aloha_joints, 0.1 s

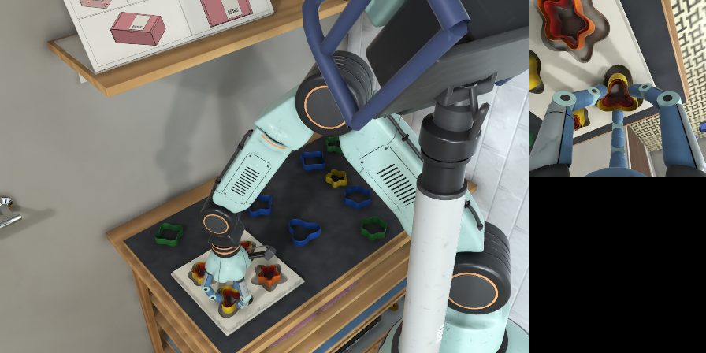R joints -31 32 114 -6 30 -84, 380 230 907, 0 -1 -100, -50 86 -1, 37, tips 0 -26 146, 23 13 147, -23 13 146. Torso joints 312. Base. Camera -254 628 1823, 62 -49 -62, -64 -77 -3
[-0.537, 0.558, 1.996, -0.103, 0.521, -1.473, 0.26, 0.000, -0.026, 0.146, 0.023, 0.013, 0.147, -0.023, 0.013, 0.146, 0.312, 0.000, 0.000, 0.000]

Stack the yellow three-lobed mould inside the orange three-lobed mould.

[-0.537, 0.562, 1.997, -0.105, 0.515, -1.472, 0.15, 0.000, -0.022, 0.145, 0.017, 0.010, 0.144, -0.018, 0.011, 0.144, 0.312, 0.000, 0.000, 0.000]
